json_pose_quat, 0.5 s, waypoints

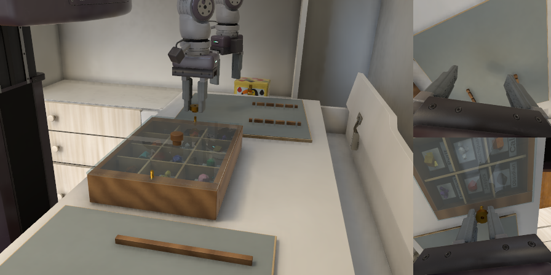R 311 93 100, 0 0 -100, -100 4 0, 24. L 338 361 113, 0 0 -100, 48 88 0, 94. Base. Camera 519 -747 361, -19 91 -37, 98 22 2
{"right": {"position": [0.311, 0.093, 0.100], "rotation": [0.001, -0.694, 0.720, 0.001], "gripper": 0.024}, "left": {"position": [0.338, 0.361, 0.113], "rotation": [0.000, -0.245, -0.970, -0.001], "gripper": 0.094}, "base": [0.000, 0.000, 0.000]}

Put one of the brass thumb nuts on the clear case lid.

{"right": {"position": [0.313, 0.090, 0.095], "gripper": 0.000}, "left": {"rotation": [0.000, -0.245, -0.970, -0.002]}}
